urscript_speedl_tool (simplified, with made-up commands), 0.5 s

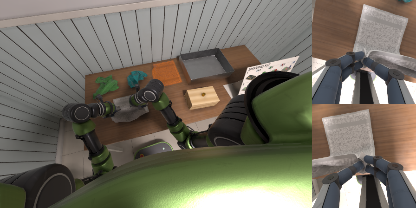R -96 607 282, -8 97 23, 97 2 23, 0, tips 0 -9 142, 12 8 145, -12 8 144. L -248 608 233, -8 97 23, 90 -3 43, 0, tips 0 7 142, 12 -7 145, -12 -8 145. Base. Camera 835, 0 90 43, 100 0 0

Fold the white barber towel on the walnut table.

right: speedl(in_tool([0.043, -0.004, 0.042, 0.00, 0.00, 0.00]), a=5)
right: rq_move(255)
right: set_thumb([0.000, 0.000, 0.000])
right: set_index([0.000, 0.000, 0.000])
right: set_middle([0.000, 0.000, 0.000])
left: speedl(in_tool([0.043, 0.007, 0.043, -0.01, 0.00, 0.03]), a=5)
left: rq_move(255)
left: set_thumb([0.000, 0.000, 0.000])
left: set_index([0.000, 0.000, 0.000])
left: set_middle([0.000, 0.000, 0.000])
set_base([0.000, 0.000, 0.000])
